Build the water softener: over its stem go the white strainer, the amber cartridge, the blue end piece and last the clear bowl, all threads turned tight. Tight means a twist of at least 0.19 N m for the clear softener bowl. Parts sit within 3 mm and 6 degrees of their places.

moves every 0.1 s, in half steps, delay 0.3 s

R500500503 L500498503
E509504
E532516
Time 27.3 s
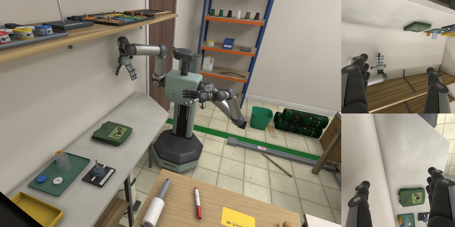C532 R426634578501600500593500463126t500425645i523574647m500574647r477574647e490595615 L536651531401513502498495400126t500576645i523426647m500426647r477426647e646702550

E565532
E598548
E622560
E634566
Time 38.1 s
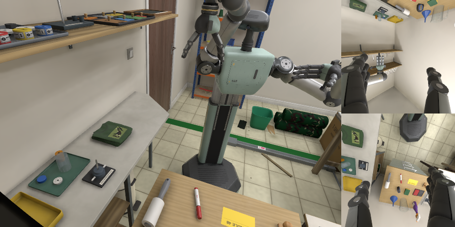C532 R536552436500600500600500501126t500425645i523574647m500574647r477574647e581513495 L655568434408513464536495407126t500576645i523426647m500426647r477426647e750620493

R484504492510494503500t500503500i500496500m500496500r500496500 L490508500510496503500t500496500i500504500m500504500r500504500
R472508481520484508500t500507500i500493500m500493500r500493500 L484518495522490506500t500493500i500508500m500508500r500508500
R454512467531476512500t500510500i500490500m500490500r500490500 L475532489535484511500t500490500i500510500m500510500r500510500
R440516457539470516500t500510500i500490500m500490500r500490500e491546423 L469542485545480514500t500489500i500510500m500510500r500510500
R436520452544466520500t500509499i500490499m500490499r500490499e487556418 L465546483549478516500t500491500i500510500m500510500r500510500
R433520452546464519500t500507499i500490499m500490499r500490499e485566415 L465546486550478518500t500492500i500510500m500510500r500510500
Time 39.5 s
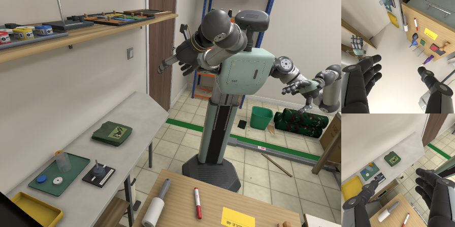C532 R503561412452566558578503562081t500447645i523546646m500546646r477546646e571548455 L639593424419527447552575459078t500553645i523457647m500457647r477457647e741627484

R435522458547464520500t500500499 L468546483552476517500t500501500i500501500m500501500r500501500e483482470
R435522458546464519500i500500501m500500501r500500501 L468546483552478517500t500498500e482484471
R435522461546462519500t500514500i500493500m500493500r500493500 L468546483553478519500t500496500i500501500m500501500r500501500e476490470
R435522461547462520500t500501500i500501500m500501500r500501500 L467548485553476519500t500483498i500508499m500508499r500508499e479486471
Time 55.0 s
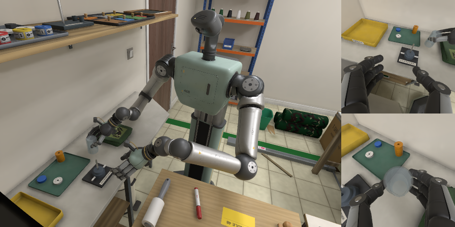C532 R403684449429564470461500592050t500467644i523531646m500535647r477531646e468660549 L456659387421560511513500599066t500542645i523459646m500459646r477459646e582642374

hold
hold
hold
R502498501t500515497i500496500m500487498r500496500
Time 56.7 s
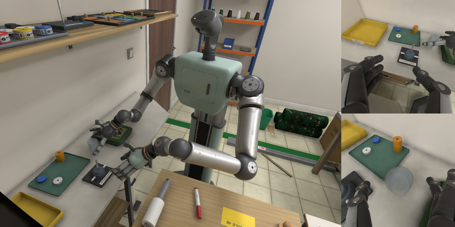C532 R403683449429564471462500592119t500430645i523602629m500567647r477600632e468660549 L456659387421560511513500599066t500542645i523459646m500459646r477459646e582642374

R462440437506506496500t500508500m500490500
R455470420508508494500t500507500m500489500
R453500413508508494500t500506499m500489500
R453524413509508492500t500507499m500488495
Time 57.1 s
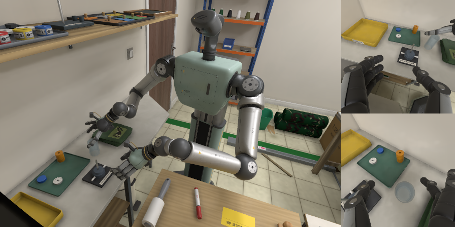C532 R398669441429566475465498594098t500439646i523602629m500555647r477600632e448652538 L455659387421560510513500599066t500542645i523459646m500459646r477459646e582642374

R454538415509510492500t500508500m500488491
R454546415508510494500t500509500m500489487
R456550418508508494500t500509498m500496493
R457550420506506494500t500509495m500497494
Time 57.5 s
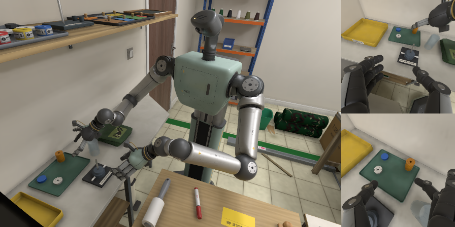C532 R386674422432572485472493596076t500446645i523602629m500540642r477600632e445655513 L455659387421560510513500599066t500542645i523459646m500459646r477459646e582642374

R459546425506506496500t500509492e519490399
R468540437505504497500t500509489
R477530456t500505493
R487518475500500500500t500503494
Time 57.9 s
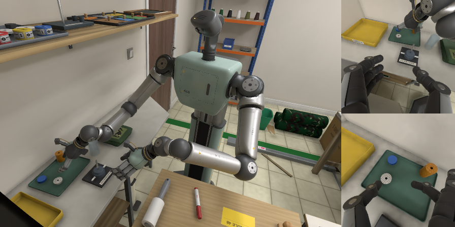C532 R376685405434575494478488597058t500457641i523602629m500533633r477600632e448654489 L455659387421560511513500599066t500542645i523459646m500459646r477459646e582642374

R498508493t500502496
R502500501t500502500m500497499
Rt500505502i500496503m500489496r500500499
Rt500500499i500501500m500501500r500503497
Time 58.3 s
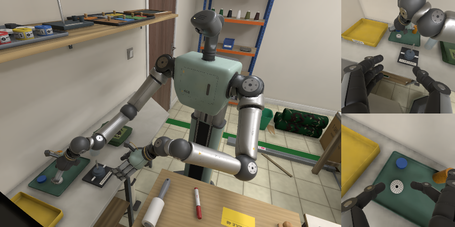C532 R372689398435576496478487597051t500464632i523602629m500533632r477600632e449651480 L456659387421560511513500599066t500542645i523459646m500459646r477459646e582642374

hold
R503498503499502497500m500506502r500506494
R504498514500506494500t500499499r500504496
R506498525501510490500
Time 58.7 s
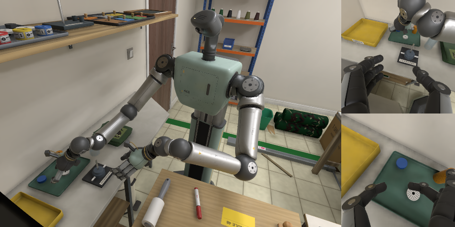C532 R372689398435576496478487597046t500466631i523601630m500531631r477598633e449652480 L456659387421560511513500599066t500542645i523459646m500459646r477459646e582642374

R506496532503514484500r500504496
R506496534502516480500r500504496
R508496534502518480500
R508498534502516480500
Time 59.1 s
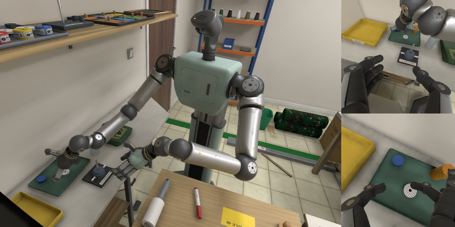C532 R373689403441581501484488598049t500466630i523602629m500533632r477598633e449651480 L456659387421560511513500599066t500542645i523459646m500459646r477459646e582642374

R505498529503514484500r500504496
R507498523501510490500
R504498514
R502498507501500498500
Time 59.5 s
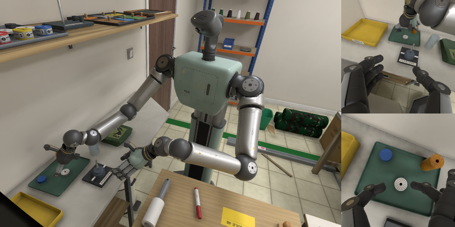C532 R374689409454588508494488599050t500465630i523602629m500533632r477598633e449650479 L456659387421560511513500599066t500542645i523459646m500459646r477459646e582642374

Rr500506494
hold
R502502501r500504496
R504518501r500504496
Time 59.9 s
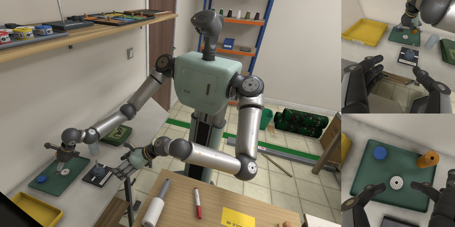C532 R374689411456589509495488599050t500465630i523602629m500533632r477598633e448650479 L456659387421560511513500599066t500542645i523459646m500459646r477459646e582642374

R504536501502502501500
R503546503r500504496
R504546501
R504540501
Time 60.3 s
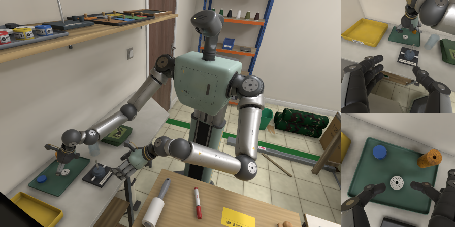C532 R375694411456589510496487599050t500465630i523602629m500533632r477598633e450651479 L456659387421560511513500599066t500542645i523459646m500459646r477459646e582642374

R504524501
R504512501r500504496
hold
Rt500499501
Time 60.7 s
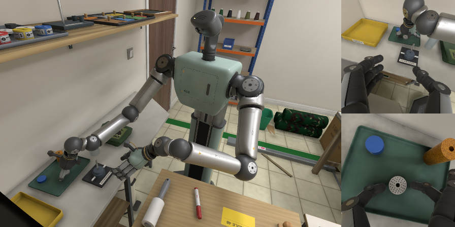C532 R375703411456589510496487599049t500466630i523602629m500533632r477598633e453653477 L456659387421560511513500599066t500542645i523459646m500459646r477459646e582642374

hold
Rt500501500m500498499r500505496
Rt500504499m500495498
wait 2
Rt500503500m500495500
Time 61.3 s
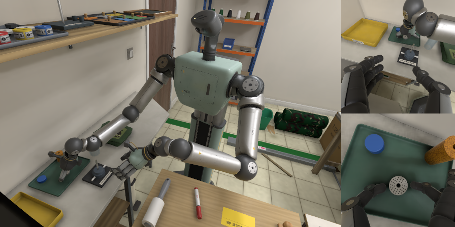C532 R375703411456589510496487599046t500467629i523602629m500531631r477600632e453653477 L456659387421560511513500599066t500542645i523459646m500459646r477459646e582642374

Rt500506500m500495500
Rt500506500m500495500
Rm500495500
Rt500501500m500498500
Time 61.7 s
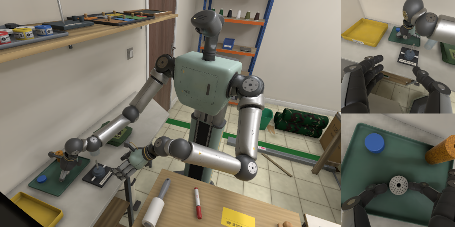C532 R375703411456589510496487599037t500470629i523602629m500526630r477602630e453653477 L456659387421560511513500599066t500542645i523459646m500459646r477459646e582642374

Ri500499501m500496499
R501498503t500503499i500495504m500492497r500497502
R499494502t500505498i500494505m500490495r500494505
R502486501i500494505r500492506
R509470499i500494505m500492497r500494505
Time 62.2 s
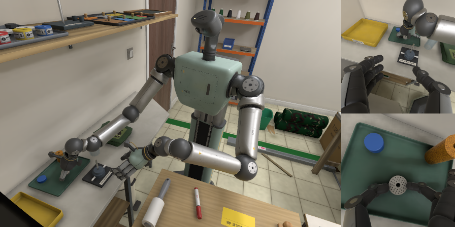C532 R375703411456589510496487599033t500473629i523602630m500524631r477602630e453653477 L456659387421560511513500599066t500542645i523459646m500459646r477459646e582642374

R520450498499498502500t500503499i500493505m500496499
R534430499500490500500i500493505
R546416501500482500500i500493504r500501499
R560418503500476500500t500504499i500493504m500495499
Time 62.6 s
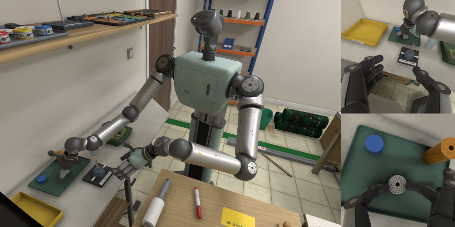C532 R376699411456589510496487599031t500473629i523595636m500522630r477591639e451653479 L455659387421560511513500599066t500542645i523459646m500459646r477459646e582642374

R575424504500472500500t500504498i500494504m500494498r500499501
R586436507501470498500t500505498i500493504m500493498r500496503
R592446509501468498500t500506498m500492497e507516536
R596456509500468500500t500506497i500497501m500491496r500499501
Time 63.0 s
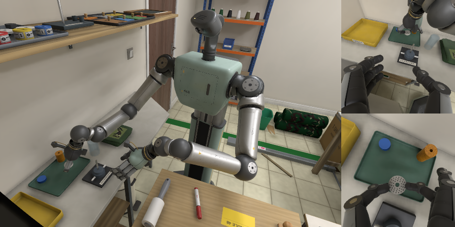C532 R387682411454589503482487597030t500474629i523586641m500522630r477591639e448654489 L456659387421560511513500599066t500542645i523459646m500459646r477459646e582642374

R600464510500470500500i500498501m500490495
R597472511501472498500t500508497i500497501m500489495
R587482510501478498500
R563498506500486500500
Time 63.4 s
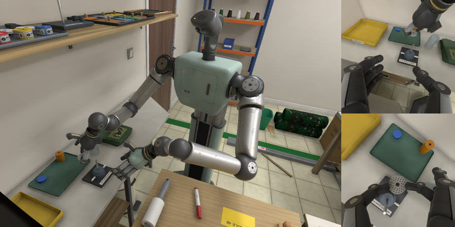C532 R407672413454589492459487590030t500474629i523580644m500522631r477588641e449657497 L456659387421560511513500599066t500542645i523459646m500459646r477459646e582642374

R539510504
R518508502t500507497m500490496
Rt500505498m500493498
Rt500504498i500503499m500494498r500502498
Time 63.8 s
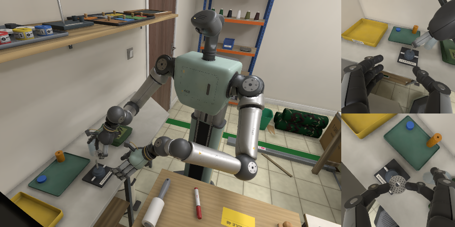C532 R423670414456589486447487584030t500474629i523577645m500522631r477588641e450658501 L456659387421560511513500599066t500542645i523459646m500459646r477459646e582642374

Ri500504498r500503498
R500498500i500505498
R487500489498498499500i500504498r500505497
R477502480496498499500
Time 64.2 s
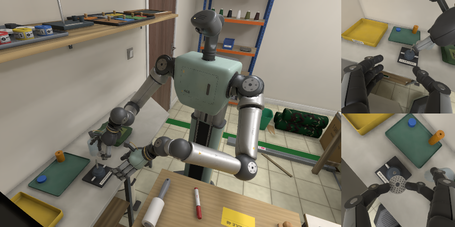C532 R425671414456589486447487584030t500474629i523579645m500522631r477587641e450658502 L456659387421560511513500599066t500542645i523459646m500459646r477459646e582642374

R477506482494500500500
R484508486
R493508496496500501500
R500508500
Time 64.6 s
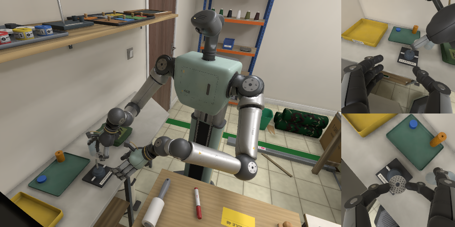C532 R421671411457589484446489583030t500474629i523583643m500522631r477590639e452660499 L456659387421560511513500599066t500542645i523459646m500459646r477459646e582642374

R502510501
R502514501497500501500
R503522503496500501500
R501530503494500500500
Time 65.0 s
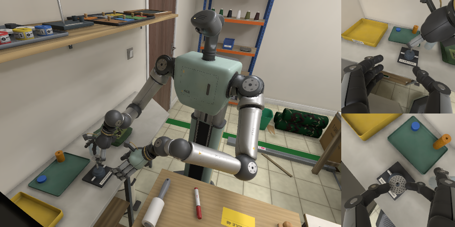C532 R419674410457588482446491584030t500474629i523583642m500522631r477590639e454661499 L456659387421560511513500599066t500542645i523459646m500459646r477459646e582642374

R501538503
R503546503498500499500
R504546501
R504544501
